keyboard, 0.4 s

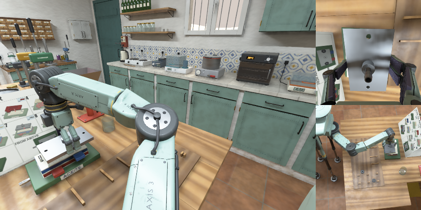R -342 364 448, -7 100 5, 78 8 -63, 100. Base. Camera 1368, 0 43 90, 100 0 0

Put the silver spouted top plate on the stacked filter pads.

> a34 f4 w9 k3 e2 l3 x10
